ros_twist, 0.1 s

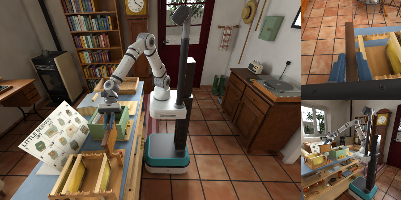R 353 598 1151, -4 82 -57, 100 4 0, 19. Base. Camera 105 1107 1647, 5 -83 -55, -100 -3 -4

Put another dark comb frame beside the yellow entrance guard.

twist: {linear: {x: 0.030, y: -0.268, z: 0.018}, angular: {x: 0.02, y: 0.00, z: -0.10}}
gripper: {position: 0.000}
cmd_vel: {linear: {x: 0.000, y: 0.000}, angular: {z: 0.00}}
